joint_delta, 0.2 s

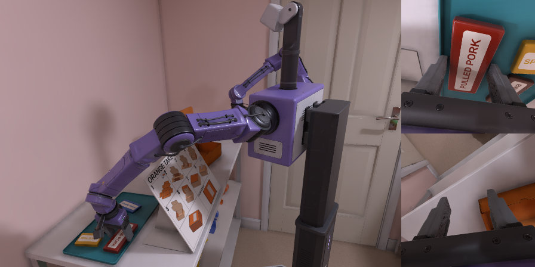R joints 146 42 24 125 -47 -63 68, 412 -229 180, 0 0 -100, 0 100 0, 60. L joints 136 72 -6 75 -20 -57 -88, 397 588 26, 10 -25 -96, 92 39 0, 66. Torso joints 838. Base. Camera -318 972 671, 60 -72 -34, -78 -63 -4

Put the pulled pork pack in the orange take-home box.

R499498502498503499500500 L507505493507494511495460 B500500500
